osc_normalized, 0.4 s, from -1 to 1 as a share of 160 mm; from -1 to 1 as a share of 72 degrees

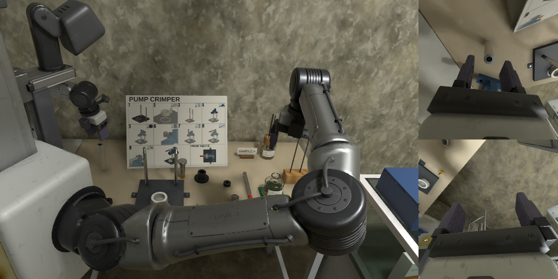R 445 -468 359, 0 0 -100, 0 -100 0, 94. L 466 242 171, 18 0 -98, 0 -100 0, 49. Base. Camera -232 -535 763, 78 35 -52, 44 -90 6

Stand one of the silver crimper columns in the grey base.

[0.000, 0.000, 0.000, 0.000, 0.000, 0.000, -1.00, -0.013, -0.018, 0.005, 0.000, 0.000, 0.000, -0.04, 0.000, 0.000, 0.000]
